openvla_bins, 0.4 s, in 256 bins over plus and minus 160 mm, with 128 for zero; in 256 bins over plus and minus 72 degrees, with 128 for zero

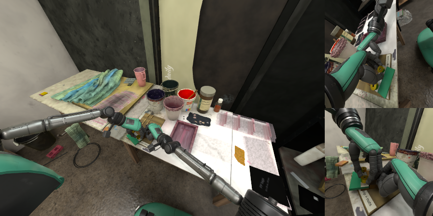R -109 147 669, -64 33 69, -19 -94 27, 0, tips 21 44 80, 17 50 125, 6 44 75, -10 40 66, -22 38 60. L -142 162 639, 6 71 70, -100 8 -1, 19, tips 15 -32 124, 24 -67 126, 5 -63 125, -10 -42 56, -22 -42 51. Base. Camera 595, -4 -73 -69

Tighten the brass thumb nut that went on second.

128 128 128 128 128 128 0 128 128 128 129 127 128 128 128 128 128 128 128 128 128 128 128 122 120 125 95 96 72 128 133 129 128 123 128 128 123 128 128 128 129 128 128 128 128 128 128
